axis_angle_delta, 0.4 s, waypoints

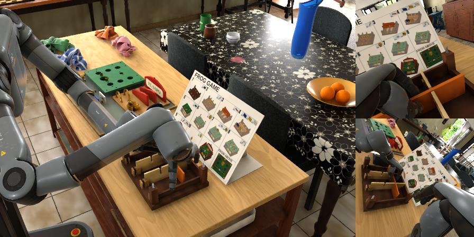R 536 -427 282, -1 1 -100, 56 83 0, 96, tips 17 -13 122, 29 106 123, 6 107 125, -18 107 121. L 586 -141 74, 15 -25 -96, -96 -25 -8, 3, tips 17 -36 123, 24 -55 125, 6 -55 125, -14 -43 56. Base. Camera 326 -1125 983, 23 78 -58, 96 -29 -1

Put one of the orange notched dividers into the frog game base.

right position: 0.0 0.0 0.0; thumb: 0.0 0.0 0.0; index: 0.0 0.0 0.0; middle: 0.0 0.0 0.0; ring: 0.0 0.0 0.0
left position: 0.0 0.0 2.1; gripper: 1.1; thumb: 0.0 0.5 0.0; index: 0.1 -0.7 0.0; middle: 0.0 -0.6 0.0; ring: 0.0 0.1 0.2
base: 0.0 0.0 0.0
